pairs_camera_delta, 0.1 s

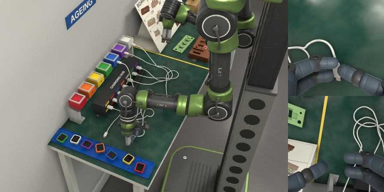R 110 -287 1850, -8 69 72, -12 71 -69, 23, tips 0 -21 129, 12 19 130, -12 19 130. L -43 173 1593, 17 48 86, -26 87 -42, 1, tips 0 11 130, 12 -6 129, -12 -10 131. Base. Camera 1292, 0 -69 -72

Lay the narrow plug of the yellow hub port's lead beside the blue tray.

R: position x=+0 y=+0 z=+0 thumb thumb_x=+0 thumb_y=+0 thumb_z=+0 index index_x=+0 index_y=+0 index_z=+0 middle middle_x=+0 middle_y=+0 middle_z=+0 | L: position x=+12 y=+19 z=+8 rotation rx=-1.4 ry=-0.5 rz=+0.1 grip=-1 thumb thumb_x=+0 thumb_y=-1 thumb_z=+0 index index_x=+0 index_y=+0 index_z=+0 middle middle_x=+0 middle_y=+3 middle_z=-2 | base forward=+0 left=+0 turn_left=+0.0
